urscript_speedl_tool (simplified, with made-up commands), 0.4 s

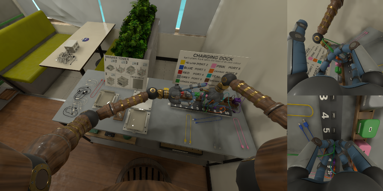R 514 821 502, -15 99 -6, 83 15 54, 10, tips 0 -18 179, 11 0 180, 0 11 179, -16 0 179. L 338 607 427, 100 0 -9, -9 0 -100, 0, tips 0 7 161, 116 0 177, 0 -9 162, -115 0 177. Base. Head 0 54. Camera 887, 0 81 58, 100 0 0

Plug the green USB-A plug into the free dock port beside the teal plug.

right: speedl(in_tool([-0.003, 0.009, -0.001, -0.06, -0.02, 0.00]), a=5)
right: rq_move(255)
right: set_thumb([0.000, 0.000, 0.000])
right: set_index([0.000, 0.000, 0.000])
right: set_middle([0.000, 0.000, 0.000])
right: set_ring([0.000, 0.000, 0.000])
left: speedl(in_tool([0.001, 0.001, -0.001, 0.00, 0.00, 0.00]), a=5)
left: rq_move(255)
left: set_thumb([0.000, 0.000, 0.000])
left: set_index([0.000, 0.000, 0.000])
left: set_middle([0.000, 0.000, 0.000])
left: set_ring([0.000, 0.000, 0.000])
set_base([0.000, 0.000, 0.000])
set_head([0.00, 0.00])
